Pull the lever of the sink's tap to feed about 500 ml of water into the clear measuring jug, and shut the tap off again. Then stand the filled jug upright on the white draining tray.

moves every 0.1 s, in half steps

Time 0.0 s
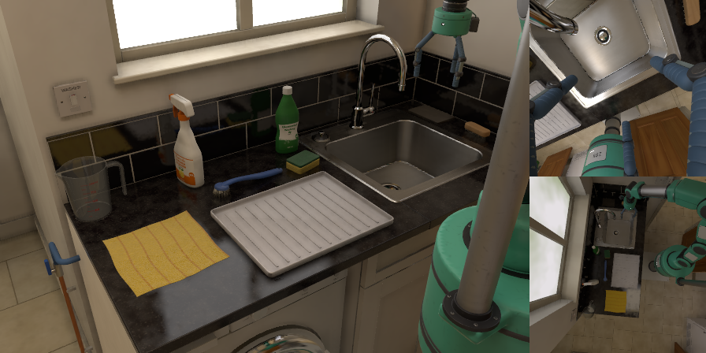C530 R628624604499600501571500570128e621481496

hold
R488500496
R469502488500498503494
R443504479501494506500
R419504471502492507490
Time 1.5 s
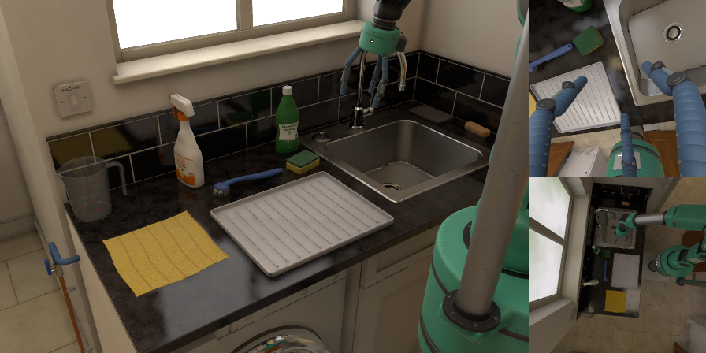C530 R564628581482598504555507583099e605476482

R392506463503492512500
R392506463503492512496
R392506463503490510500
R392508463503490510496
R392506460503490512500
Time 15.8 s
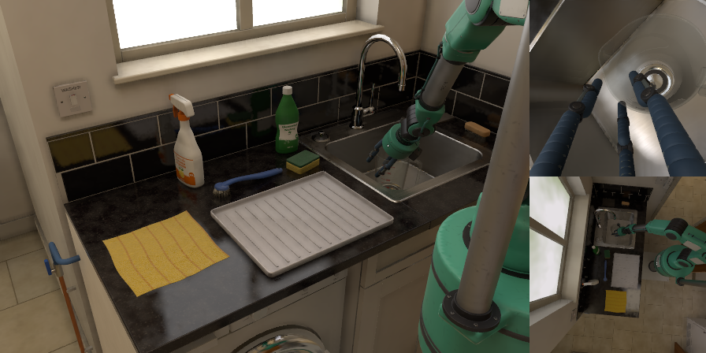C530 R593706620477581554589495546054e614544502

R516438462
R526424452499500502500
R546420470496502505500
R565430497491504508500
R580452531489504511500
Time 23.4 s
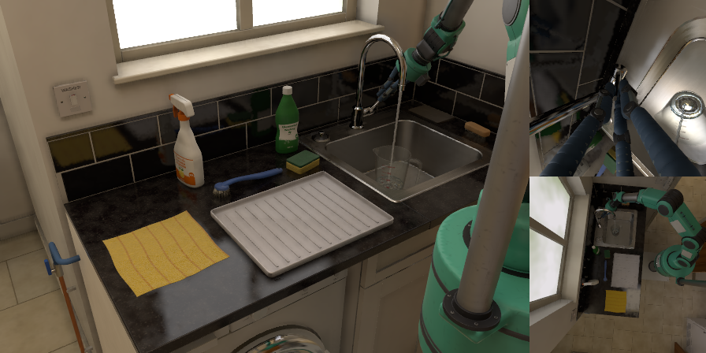C530 R601662665455580539589538524012e626523536

hold
hold
hold
hold
hold
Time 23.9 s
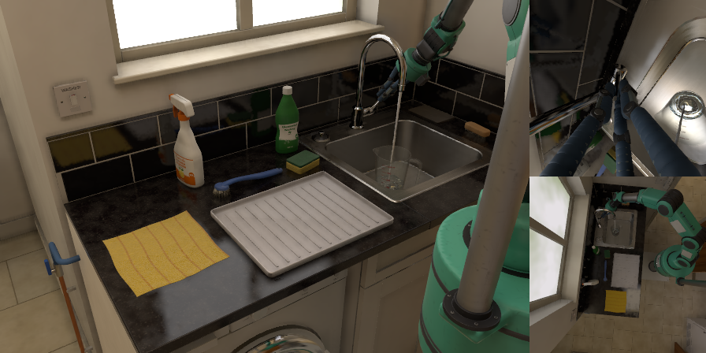C530 R601662665455580539589538524012e626523536

hold
hold
hold
hold
hold
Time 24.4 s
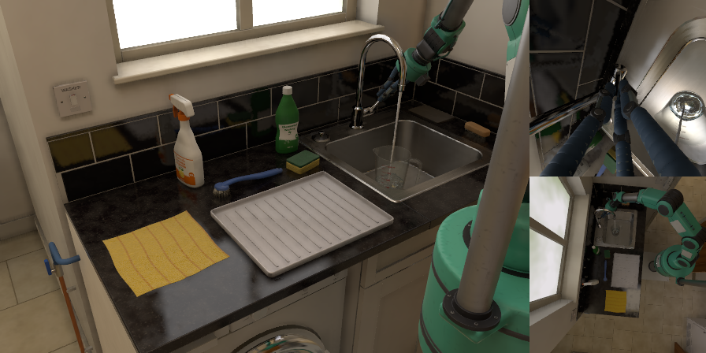C530 R601662665455580539589538524012e626523536

hold
hold
hold
hold
hold
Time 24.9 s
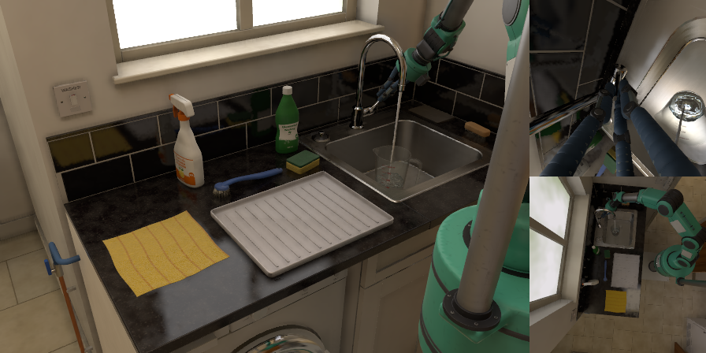C530 R601662665455580539589538524012e626523536

hold
hold
hold
hold
hold
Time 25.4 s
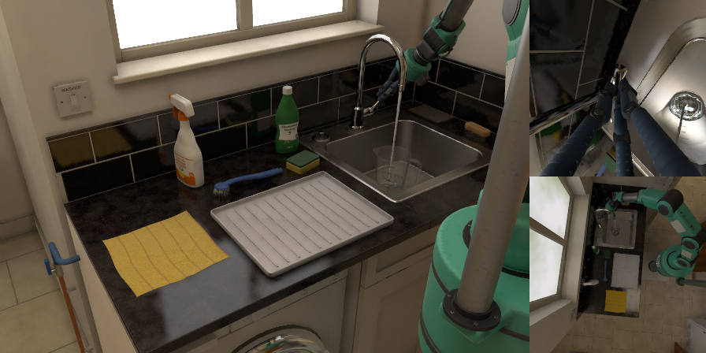C530 R601662665455580539589538524012e626523536

hold
hold
hold
hold
hold
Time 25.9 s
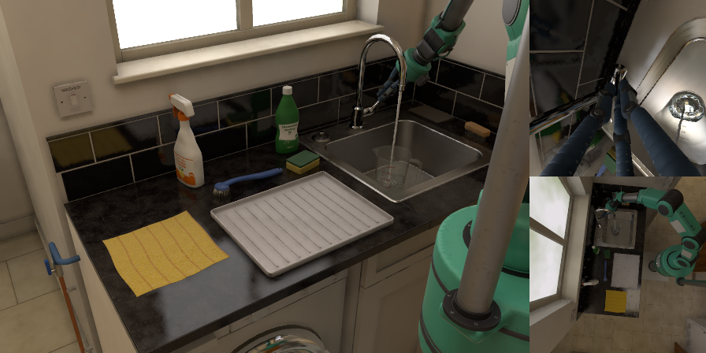C530 R601662665455580539589538524012e626523536

hold
hold
hold
hold
hold
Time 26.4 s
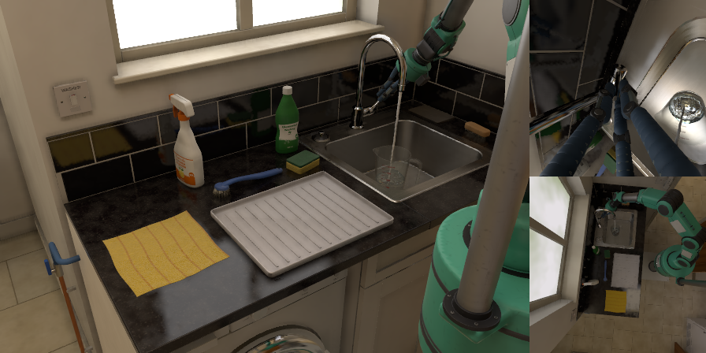C530 R601662665455580539589538524012e626523536

hold
hold
hold
hold
hold
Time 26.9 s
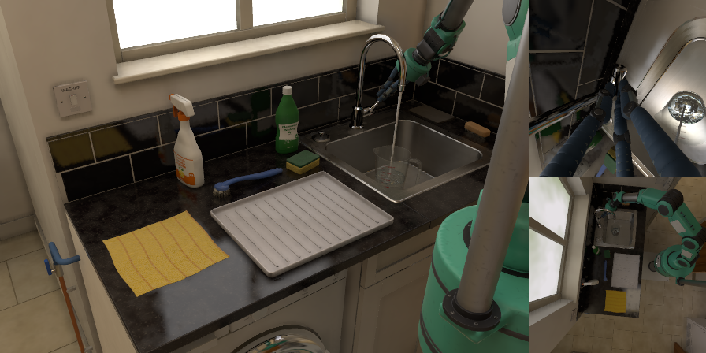C530 R601662665455580539589538524012e626523536

hold
hold
hold
hold
hold
